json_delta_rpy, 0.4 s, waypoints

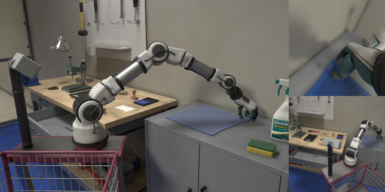R 459 -897 190, 30 -9 -95, -50 -86 -8, 30, tips 15 16 124, 15 78 126, 6 43 74, -10 41 66. Camera -821 -439 684, 96 6 -28, 6 -100 -3

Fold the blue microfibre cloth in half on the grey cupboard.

{"arm": {"position": {"x": 0.1, "y": 0.1, "z": -3.1}, "rotation": {"roll": -1.0, "pitch": 0.5, "yaw": 0.0}, "grip": 0.24, "thumb": {"thumb_x": 0.0, "thumb_y": 4.0, "thumb_z": 0.0}, "index": {"index_x": 0.1, "index_y": -5.2, "index_z": -0.2}, "middle": {"middle_x": 0.0, "middle_y": -0.2, "middle_z": 0.1}, "ring": {"ring_x": 0.0, "ring_y": -0.3, "ring_z": -0.8}}}
